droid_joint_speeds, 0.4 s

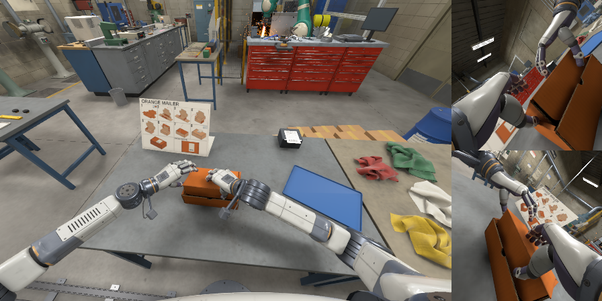R joints 25 29 -55 121 14 -55 29, 464 22 913, 27 24 -93, 70 61 36, 73, tips 16 3 125, 21 93 125, 4 89 125, -12 87 122, -27 88 109. L joints 15 54 -41 107 130 -14 -88, 518 138 921, 48 -50 -72, -37 63 -68, 70, tips 15 -5 125, 21 -90 126, 4 -90 125, -12 -90 121, -28 -92 108. Torso joints 744. Base. Head -2 45. Camera 130 -4 1459, 71 -3 -70, -4 -100 0

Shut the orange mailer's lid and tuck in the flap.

[0.06, -0.05, -0.04, 0.02, 0.05, -0.22, 0.00, 0.28, 0.002, -0.015, 0.000, 0.000, 0.007, 0.000, 0.000, 0.000, 0.000, 0.000, 0.000, 0.000, 0.000, 0.000, 0.000, 0.00, 0.00, 0.00, 0.00, 0.00, 0.00, 0.00, 0.15, 0.002, 0.013, -0.001, 0.000, -0.007, 0.000, 0.000, -0.002, 0.000, 0.000, -0.008, -0.002, 0.000, -0.007, -0.002, 0.000, 0.000, 0.000, 0.000, 0.00, 0.00]
